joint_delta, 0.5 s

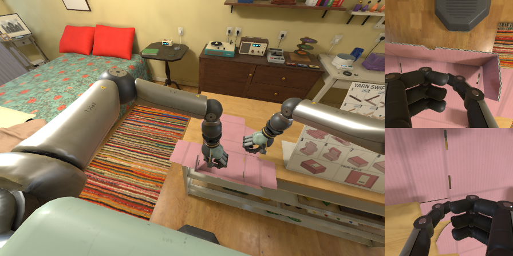R joints 86 31 -108 75 -62 11 48, 594 -174 881, -3 21 -98, 4 98 21, 0, tips 0 -1 145, 23 11 108, 0 11 108, -23 11 108. L joints 88 17 -108 98 -65 2 79, 456 6 903, -10 -14 -99, 1 99 -14, 0, tips 0 0 145, 23 -11 108, 0 -12 108, -23 -11 108. Torso joints 804. Base. Head 15 49. Camera 129 18 1528, 63 17 -76, 26 -97 0

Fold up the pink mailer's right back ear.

R485504460383518525393500t500500500i500500500m500500500r500500500 L450452451391550495445500t500500500i500500500m500500500r500500500 T497 B500500500
